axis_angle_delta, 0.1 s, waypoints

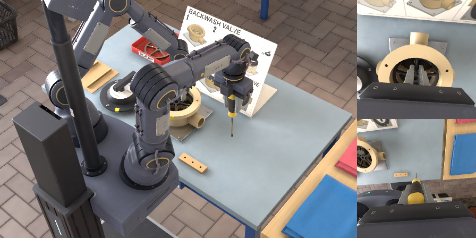R 315 -305 345, -1 0 -100, 0 -100 0, 29. L 444 27 85, -1 1 -100, 0 -100 -1, 11. Base. Camera -645 -980 1540, 50 47 -73, 65 -76 -5

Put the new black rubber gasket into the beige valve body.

right position: 0.0 0.1 0.0; rotation: -0.70 0.02 0.72 0.3; gripper: 0.0
left position: 0.0 0.0 0.0; rotation: -0.15 -0.20 -0.97 0.5; gripper: 1.7
base: 0.0 0.0 0.1
